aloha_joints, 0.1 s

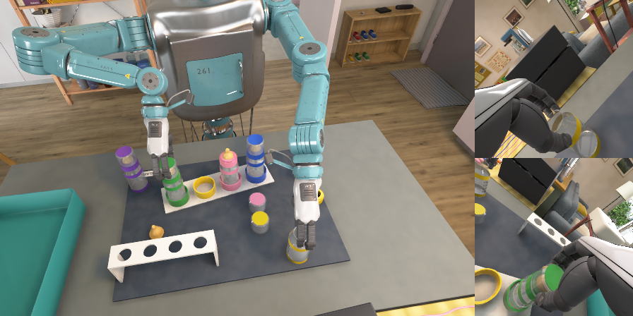R joints 123 47 -117 125 61 -77 99, 498 -211 163, -2 0 -100, 96 -29 -2, 48, tips 15 15 124, 22 78 126, 4 78 125. L joints 95 3 -97 33 75 -38 26, 762 64 116, 17 -4 -99, -95 25 -17, 41, tips 15 -17 124, 21 -73 126, 4 -74 125. Torso joints 259. Base. Camera 1061 -136 734, -68 14 -72, 25 97 -5
[1.655, 0.052, -1.697, 0.580, 1.306, -0.657, 0.454, 0.43, 0.015, -0.017, 0.124, 0.021, -0.073, 0.126, 0.004, -0.074, 0.125, 2.150, 0.823, -2.038, 2.178, 1.067, -1.339, 1.734, 0.50, 0.015, 0.015, 0.124, 0.022, 0.078, 0.126, 0.004, 0.078, 0.125, 0.259, 0.000, 0.000, 0.000]

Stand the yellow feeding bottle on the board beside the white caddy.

[1.655, 0.052, -1.697, 0.579, 1.305, -0.656, 0.454, 0.42, 0.015, -0.016, 0.124, 0.021, -0.072, 0.126, 0.004, -0.070, 0.125, 2.150, 0.822, -2.038, 2.178, 1.066, -1.339, 1.734, 0.65, 0.015, 0.007, 0.124, 0.022, 0.086, 0.126, 0.004, 0.087, 0.125, 0.259, 0.000, 0.000, 0.000]
